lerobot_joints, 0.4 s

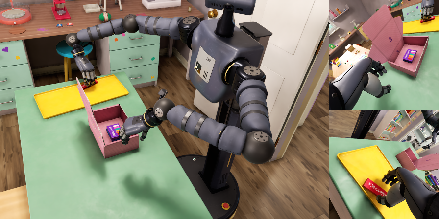R joints 74 55 -89 47 126 -92 -129, 529 -445 892, 11 6 -99, -41 91 1, 43, tips 15 19 125, 21 77 125, 4 77 125, -13 77 121, -27 79 109. L joints 90 61 -92 120 77 -52 34, 489 158 1024, -7 -12 -99, -85 53 0, 37, tips 15 -21 124, 21 -73 125, 4 -73 125, -13 -73 122, -28 -75 109. Torso joints 723. Base. Camera 780 917 1853, -36 -67 -64, -91 42 7
{"right_j1.pos": 73.9, "right_j2.pos": 54.6, "right_j3.pos": -88.6, "right_j4.pos": 46.7, "right_j5.pos": 125.8, "right_j6.pos": -91.6, "right_j7.pos": -128.7, "right_grip.pos": 45, "right_thumb_x.pos": 15.1, "right_thumb_y.pos": 18.7, "right_thumb_z.pos": 124.6, "right_index_x.pos": 21.0, "right_index_y.pos": 76.5, "right_index_z.pos": 125.5, "right_middle_x.pos": 4.1, "right_middle_y.pos": 76.6, "right_middle_z.pos": 125.3, "right_ring_x.pos": -12.9, "right_ring_y.pos": 77.3, "right_ring_z.pos": 121.5, "right_little_x.pos": -27.2, "right_little_y.pos": 78.9, "right_little_z.pos": 109.0, "left_j1.pos": 90.3, "left_j2.pos": 61.3, "left_j3.pos": -92.0, "left_j4.pos": 120.4, "left_j5.pos": 76.5, "left_j6.pos": -52.5, "left_j7.pos": 33.9, "left_grip.pos": 38, "left_thumb_x.pos": 15.3, "left_thumb_y.pos": -21.2, "left_thumb_z.pos": 124.4, "left_index_x.pos": 20.9, "left_index_y.pos": -72.8, "left_index_z.pos": 125.2, "left_middle_x.pos": 4.2, "left_middle_y.pos": -72.8, "left_middle_z.pos": 125.0, "left_ring_x.pos": -12.6, "left_ring_y.pos": -73.0, "left_ring_z.pos": 121.6, "left_little_x.pos": -27.6, "left_little_y.pos": -75.1, "left_little_z.pos": 109.5, "t1.pos": 723.0, "forward.pos": 0.0, "left.pos": 0.0, "turn_left.pos": 0.0}

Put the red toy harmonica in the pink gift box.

{"right_j1.pos": 72.6, "right_j2.pos": 52.8, "right_j3.pos": -90.9, "right_j4.pos": 43.7, "right_j5.pos": 127.5, "right_j6.pos": -90.0, "right_j7.pos": -131.5, "right_grip.pos": 46, "right_thumb_x.pos": 15.1, "right_thumb_y.pos": 17.7, "right_thumb_z.pos": 124.6, "right_index_x.pos": 21.1, "right_index_y.pos": 76.0, "right_index_z.pos": 125.4, "right_middle_x.pos": 4.0, "right_middle_y.pos": 76.5, "right_middle_z.pos": 125.3, "right_ring_x.pos": -12.9, "right_ring_y.pos": 77.2, "right_ring_z.pos": 121.4, "right_little_x.pos": -27.2, "right_little_y.pos": 78.8, "right_little_z.pos": 109.0, "left_j1.pos": 90.3, "left_j2.pos": 61.3, "left_j3.pos": -92.0, "left_j4.pos": 120.4, "left_j5.pos": 76.4, "left_j6.pos": -52.4, "left_j7.pos": 33.9, "left_grip.pos": 38, "left_thumb_x.pos": 15.4, "left_thumb_y.pos": -21.0, "left_thumb_z.pos": 124.4, "left_index_x.pos": 20.9, "left_index_y.pos": -72.2, "left_index_z.pos": 125.3, "left_middle_x.pos": 4.2, "left_middle_y.pos": -72.7, "left_middle_z.pos": 125.0, "left_ring_x.pos": -12.6, "left_ring_y.pos": -73.0, "left_ring_z.pos": 121.7, "left_little_x.pos": -27.7, "left_little_y.pos": -75.0, "left_little_z.pos": 109.5, "t1.pos": 723.6, "forward.pos": 0.0, "left.pos": 0.0, "turn_left.pos": 0.0}
